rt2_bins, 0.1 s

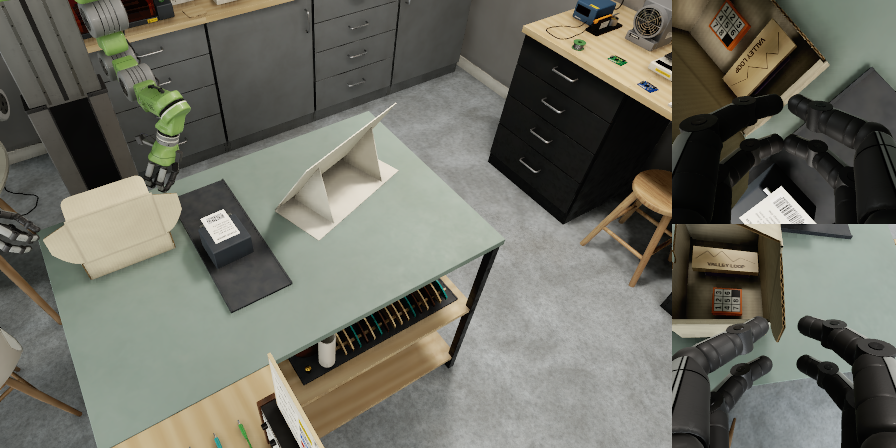R 626 -200 1073, 26 67 -70, 96 -10 26, 22, tips 19 -19 147, 18 19 147, -18 18 147, -18 -18 147. L 547 149 1023, 5 -38 -93, -67 68 -31, 3, tips 18 10 143, 18 -9 142, -18 -7 142, -18 8 142. Base. Camera 1736 39 2075, -57 34 -75, 50 86 1

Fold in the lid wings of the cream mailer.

0 128 132 125 129 129 127 210 128 128 128 128 128 128 128 128 128 128 128 128 137 135 134 116 135 147 210 128 128 128 128 128 128 128 128 128 128 128 128 128 128 128
